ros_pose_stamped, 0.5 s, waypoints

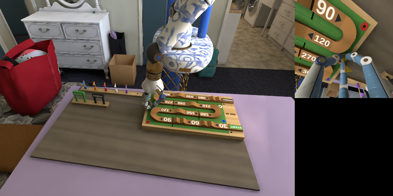R 427 -122 54, 1 -5 -100, -6 -100 5, 9, tips 0 -12 147, 12 6 146, -11 6 147. Base. Camera 1018 -97 594, -76 -5 -65, -7 100 0
pose: {position: {x: 0.4266, y: -0.1222, z: 0.0540}, orientation: {x: 0.999, y: -0.032, z: 0.007, w: 0.026}}
gripper: {position: 0.0094}
thumb: {thumb_x: 0.0000, thumb_y: -0.0119, thumb_z: 0.1469}
index: {index_x: 0.0115, index_y: 0.0065, index_z: 0.1463}
middle: {middle_x: -0.0114, middle_y: 0.0062, middle_z: 0.1467}
base: {forward: 0.0000, left: 0.0000, turn_left: 0.000}

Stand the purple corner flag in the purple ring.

pose: {position: {x: 0.4259, y: -0.1220, z: 0.0685}, orientation: {x: 0.999, y: -0.032, z: 0.006, w: 0.026}}
gripper: {position: 0.0213}
thumb: {thumb_x: 0.0000, thumb_y: -0.0182, thumb_z: 0.1465}
index: {index_x: 0.0158, index_y: 0.0093, index_z: 0.1456}
middle: {middle_x: -0.0161, middle_y: 0.0096, middle_z: 0.1462}
base: {forward: -0.0001, left: 0.0003, turn_left: 0.000}
